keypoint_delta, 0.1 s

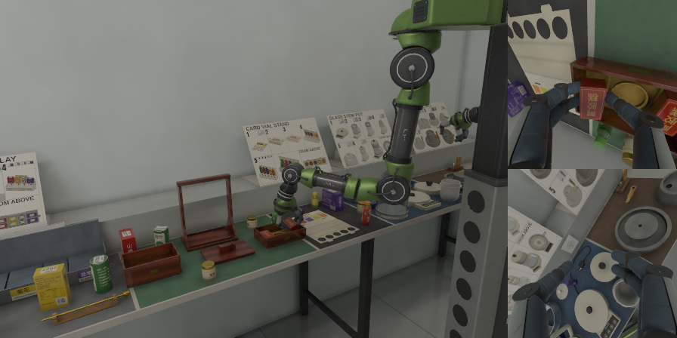R 944 353 1691, 1 71 71, 86 35 -37, 54, tips 0 -36 145, 12 35 146, -12 35 146. L 126 603 1286, 26 90 36, -85 39 -36, 31, tips 0 25 145, 12 -23 146, -12 -23 147. Base. Camera 664, -1 27 96, 100 4 0

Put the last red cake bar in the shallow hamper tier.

R500500500496499502504502499t500499500i500500500m500500500 L503511497509493508485505497t500484495i500513496m500514496 B500500500
